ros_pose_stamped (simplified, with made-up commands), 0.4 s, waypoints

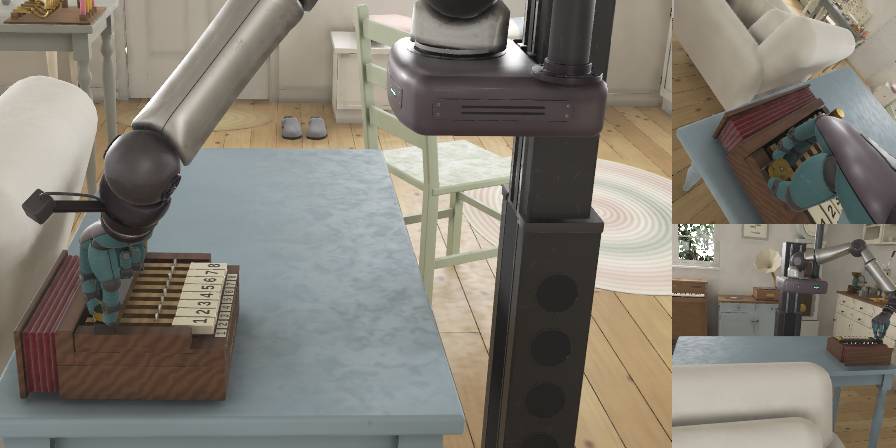R 514 344 902, 2 0 -100, 44 -90 0, 20, tips 15 29 124, 24 62 126, 6 64 125, -10 43 56, -22 42 51. Base. Camera 296 1425 1431, -5 -93 -36, -100 4 2
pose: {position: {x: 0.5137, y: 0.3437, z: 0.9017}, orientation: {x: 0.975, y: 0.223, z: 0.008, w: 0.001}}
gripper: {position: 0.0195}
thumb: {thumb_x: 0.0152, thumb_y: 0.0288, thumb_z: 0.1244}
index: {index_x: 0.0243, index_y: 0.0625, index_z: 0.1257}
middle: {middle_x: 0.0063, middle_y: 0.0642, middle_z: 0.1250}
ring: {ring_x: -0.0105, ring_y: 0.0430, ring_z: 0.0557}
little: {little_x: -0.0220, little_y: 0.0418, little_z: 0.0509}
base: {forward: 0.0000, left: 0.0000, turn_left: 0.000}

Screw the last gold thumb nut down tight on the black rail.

pose: {position: {x: 0.5130, y: 0.3432, z: 0.9017}, orientation: {x: 0.999, y: 0.037, z: 0.000, w: 0.002}}
gripper: {position: 0.0270}
thumb: {thumb_x: 0.0150, thumb_y: 0.0241, thumb_z: 0.1242}
index: {index_x: 0.0241, index_y: 0.0678, index_z: 0.1256}
middle: {middle_x: 0.0063, middle_y: 0.0689, middle_z: 0.1250}
ring: {ring_x: -0.0102, ring_y: 0.0427, ring_z: 0.0557}
little: {little_x: -0.0213, little_y: 0.0411, little_z: 0.0511}
base: {forward: -0.0002, left: -0.0001, turn_left: 0.000}
